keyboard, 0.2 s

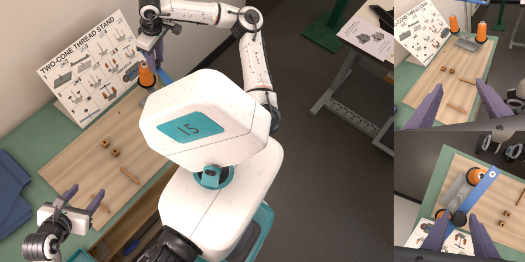R -132 1010 827, -1 100 0, -45 0 -89, 41. L -307 1029 361, 15 66 74, 98 1 -20, 70. Base. Camera 1334, 1 88 48, 100 -1 0

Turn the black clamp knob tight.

R> q3 x19
